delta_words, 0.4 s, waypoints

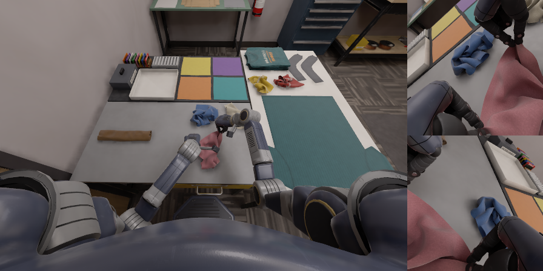R 97 683 420, 0 100 0, -79 0 62, 0, tips 14 40 124, 17 52 126, 6 45 62, -10 43 56, -22 42 51. L -38 682 317, 0 100 -1, 0 -1 -100, 0, tips 15 -38 125, 17 -51 126, 6 -45 63, -10 -43 56, -22 -42 51. Base. Head 0 60. Camera 1520, 0 87 50, 100 0 0

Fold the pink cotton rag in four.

R left 1 up 4 tipaway 0t506535480i508462476m500499501r500500500l500500501 L up 4 tipaway 0t505461479i508538476m500500501r500500500l500500500 B500500500 E501500
